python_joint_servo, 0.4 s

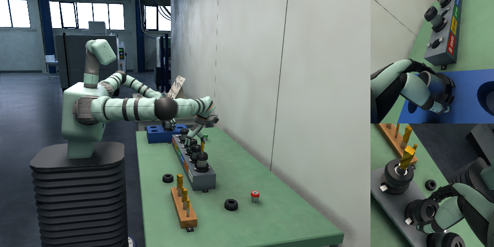R joints 94 47 -81 76 153 -125 -98, 527 -178 141, 25 4 -97, -95 -18 -25, 49, tips 13 8 104, 20 70 106, 5 70 106. L joints 81 98 -96 108 130 -33 -30, 466 361 97, 0 0 -100, -71 71 0, 69, tips 13 0 104, 20 -79 106, 6 -83 105. Torso joints 223. Camera 239 -1313 576, 19 95 -26, 98 -20 1
right.servo_j([1.638, 0.825, -1.417, 1.328, 2.678, -2.186, -1.716])
right.gripper.move(0.049)
right.move_thumb(0.013, 0.008, 0.104)
right.move_index(0.020, 0.070, 0.106)
right.move_middle(0.005, 0.070, 0.106)
left.servo_j([1.422, 1.708, -1.674, 1.889, 2.274, -0.579, -0.528])
left.gripper.move(0.069)
left.move_thumb(0.013, 0.000, 0.104)
left.move_index(0.020, -0.079, 0.106)
left.move_middle(0.006, -0.083, 0.105)
torso.move(0.223)

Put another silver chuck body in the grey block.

right.servo_j([1.636, 0.869, -1.433, 1.327, 2.675, -1.978, -1.422])
right.gripper.move(0.029)
right.move_thumb(0.017, 0.051, 0.091)
right.move_index(0.019, 0.051, 0.103)
right.move_middle(0.004, 0.051, 0.100)
left.servo_j([1.399, 1.695, -1.675, 1.883, 2.267, -0.550, -0.549])
left.gripper.move(0.043)
left.move_thumb(0.013, -0.014, 0.104)
left.move_index(0.020, -0.072, 0.105)
left.move_middle(0.006, -0.074, 0.105)
